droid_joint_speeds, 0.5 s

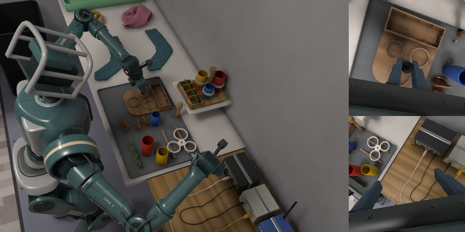R joints 63 61 -27 91 -92 101 -20, 506 -365 279, 35 36 -86, 70 -71 -1, 110. L joints 106 52 -115 119 -108 69 77, 465 217 104, 35 4 -94, 10 -100 0, 20. Torso joints 335. Base. Camera 28 -872 1369, 32 54 -78, 92 -38 11

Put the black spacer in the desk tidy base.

[0.00, 0.00, 0.00, 0.00, 0.00, 0.00, 0.00, 0.00, -0.15, -0.04, -0.12, -0.05, -0.21, -0.17, 0.11, 0.85, -0.001, 0.000, 0.000, 0.000]
